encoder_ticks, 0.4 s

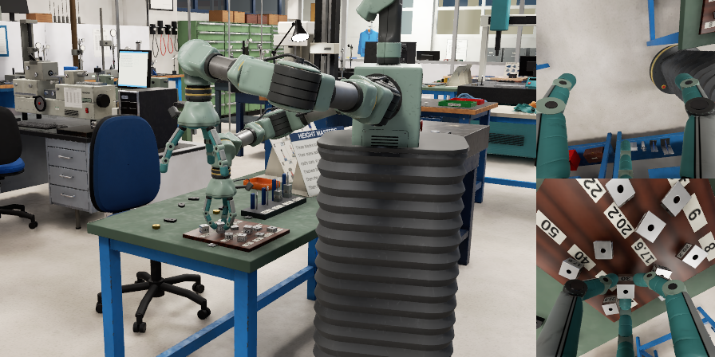R joints 70 12 -91 80 -139 98 129, 509 -17 30, 0 0 -100, 0 100 0, 25, tips 0 -20 146, 18 10 146, -18 10 147. L joints 115 71 -103 106 -121 121 -96, 424 420 304, 0 0 -100, 0 -100 0, 142, tips 0 82 147, 71 -41 147, -71 -41 147. Torso joints 431. Base. Camera -39 1744 582, 22 -95 -22, -97 -22 1
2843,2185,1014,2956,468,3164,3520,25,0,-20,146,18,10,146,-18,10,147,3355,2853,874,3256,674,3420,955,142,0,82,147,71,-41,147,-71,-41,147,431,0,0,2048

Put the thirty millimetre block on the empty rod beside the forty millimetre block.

2907,2251,1001,3056,513,3189,3409,10,0,-13,143,9,5,142,-9,5,143,3355,2853,874,3257,674,3421,956,142,0,82,147,71,-41,147,-71,-41,147,431,0,0,2048
